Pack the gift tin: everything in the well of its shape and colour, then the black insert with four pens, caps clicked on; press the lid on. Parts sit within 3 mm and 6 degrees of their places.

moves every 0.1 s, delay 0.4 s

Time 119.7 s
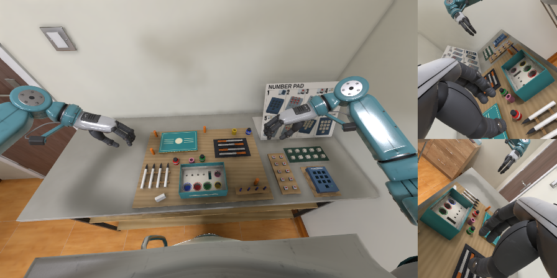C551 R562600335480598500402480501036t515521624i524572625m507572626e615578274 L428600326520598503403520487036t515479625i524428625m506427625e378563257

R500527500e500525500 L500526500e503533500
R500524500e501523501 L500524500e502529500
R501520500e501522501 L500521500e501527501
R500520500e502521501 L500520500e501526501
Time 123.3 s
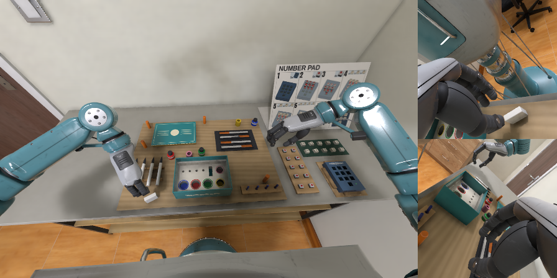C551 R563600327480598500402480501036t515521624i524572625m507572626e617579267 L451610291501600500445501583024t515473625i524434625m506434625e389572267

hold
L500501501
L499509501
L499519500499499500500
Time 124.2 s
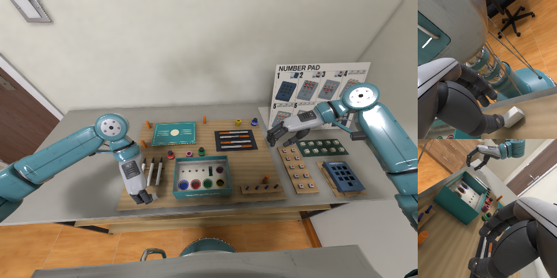C551 R563600327480598500402480501036t515521624i524572625m507572626e617579267 L452618289500600499450500587024t515473625i524434625m506434625e391575266

hold
L500500500
Lt500497500i500502500m500503500
Lt500494500i500505500m500505500
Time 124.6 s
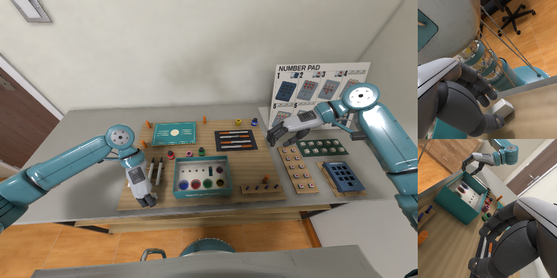C551 R563600327480598500402480501036t515521624i524572625m507572626e617579267 L452627290500600499450501586024t515473625i524434625m506434625e392578265

hold
Lt500495500i500505500m500505500
Lt500495500i500505500m500505500
Lt500495500i500505500m500505500
Lt500499500i500505500m500501500
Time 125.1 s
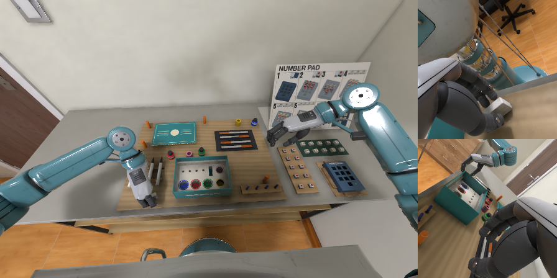C551 R563600327480598500402480501036t515521624i524572625m507572626e617579267 L452627290500600500450500586017t515469625i524437625m506437625e392578265

Lt500496499i499501500m500502499
Lt501490497i499503499m500504498
Lt501484495i498505498m500507497
Lt501484494i499507497
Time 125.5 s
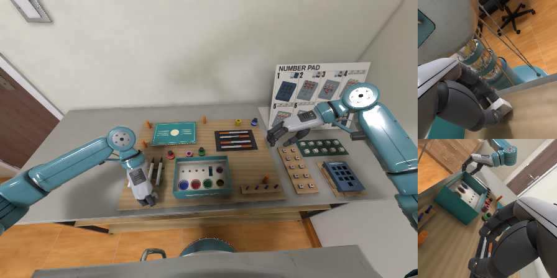C551 R563600327480598500402480501036t515521624i524572625m507572626e617579267 L452627290500600500450500586009t515466625i524441626m506441626e392578265

Li499508497m499508497
hold
Lm499509496
hold
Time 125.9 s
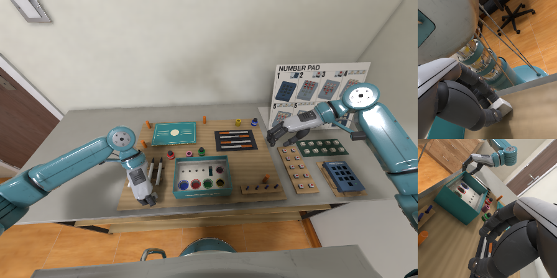C551 R563600327480598500402480501036t515521624i524572625m507572626e617579267 L452627290500600500450500586007t515464625i524441626m507442626e392578265

L501498500
L502488501500498500500
L505478502500496500500
L512473506500491500500
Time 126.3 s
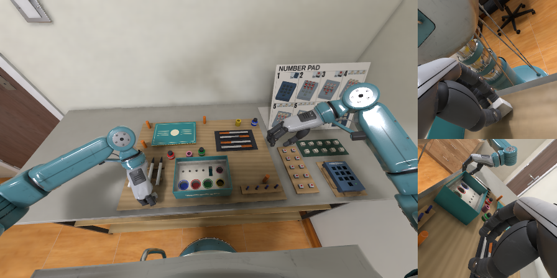C551 R563600327480598500402480501036t515521624i524572625m507572626e617579267 L452627290500600500450500586007t515464624i524442625m506442626e392578265

L520473509500485500500
L525472512500481500500
L526473512500480499500
L527477513500481499500
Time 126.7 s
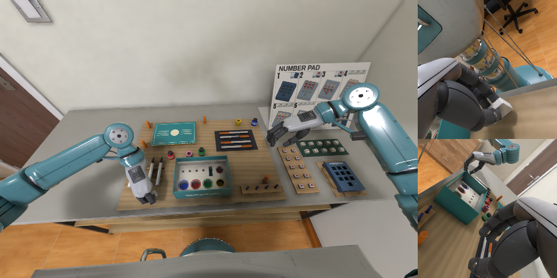C551 R563600327480598500402480501036t515521624i524572625m507572626e617579267 L453621290500600500446500584007t515464624i524442625m506442625e392576267

L529483513500481500500
L533490515500480500500
L535496516500480499500
L536499517500481499500
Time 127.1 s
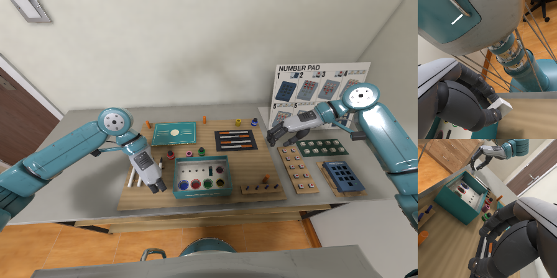C551 R563600327480598500402480501036t515521624i524572625m507572626e617579267 L464609295500600500425500566007t515464624i524442625m506442625e395575272

L536500517501481500500
L536500517501480500500
L536501516500480499500
L536501516500480499500
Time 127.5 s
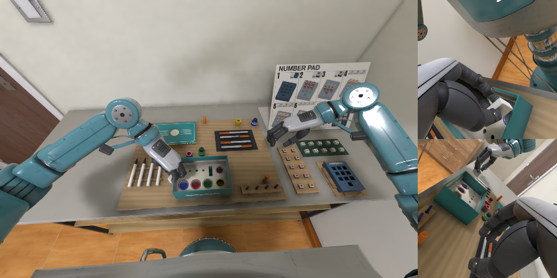C551 R563600327480598500402480501036t515521624i524572625m507572626e617579267 L478605302500600500409500542007t515464624i524442625m506442625e403577277

L534503516501481500500
L528513513501483500500
L520523509501487500500
L511528505501492500500e505510495
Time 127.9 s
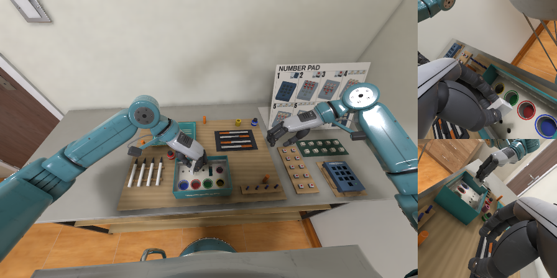C551 R563600327480598500402480501036t515521624i524572625m507572626e617579267 L493606309500600499401500515007t515464624i524442625m506442625e413579282

L503525502
L500516500
hold
hold
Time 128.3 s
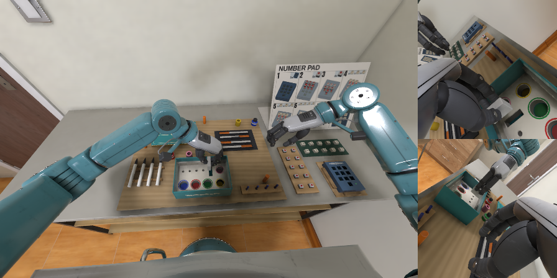C551 R563600327480598500402480501036t515521624i524572625m507572626e617579267 L504612314500600500400500492007t515464624i524442625m506442625e419582283

hold
L499504500500501499500
L498507500500502498500
L498509500500502497500
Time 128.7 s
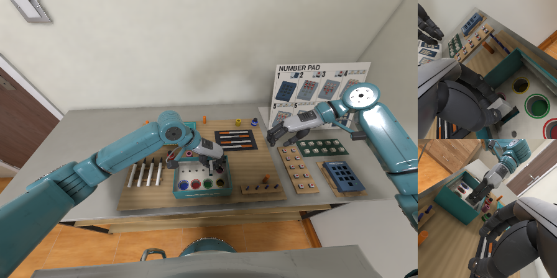C551 R563599327480598500402480501036t515521624i524572625m507572626e617579267 L504617315500600500400500491007t515464624i524442625m506442625e419584281

L499508500500502498500
L500505499
hold
Lt501486496i498509497
